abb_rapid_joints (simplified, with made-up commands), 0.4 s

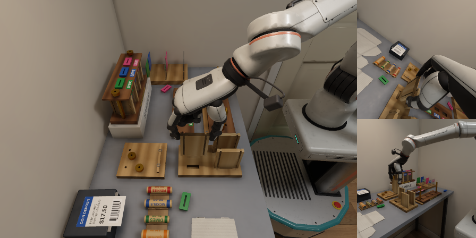R joints -34 8 96 -39 52 29, 612 309 191, 2 0 -100, 100 8 2, 49, tips 22 18 177, 20 112 177, 9 63 89, -15 61 80, -31 59 73. Torso joints 377. Base. Camera 610 645 620, 9 -67 -73, -100 -9 -3
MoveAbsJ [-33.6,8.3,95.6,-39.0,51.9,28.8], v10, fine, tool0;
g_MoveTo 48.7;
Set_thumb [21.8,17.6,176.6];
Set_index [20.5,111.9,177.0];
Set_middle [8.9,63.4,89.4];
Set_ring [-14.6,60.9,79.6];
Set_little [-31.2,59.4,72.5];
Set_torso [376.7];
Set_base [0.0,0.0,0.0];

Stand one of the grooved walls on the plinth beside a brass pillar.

MoveAbsJ [-33.6,7.6,88.2,-38.8,60.9,21.5], v200, fine, tool0;
g_MoveTo 33.1;
Set_thumb [23.8,55.0,169.5];
Set_index [24.8,76.8,168.7];
Set_middle [9.0,63.5,89.4];
Set_ring [-14.6,60.7,79.4];
Set_little [-30.2,58.7,72.5];
Set_base [0.1,0.0,0.0];
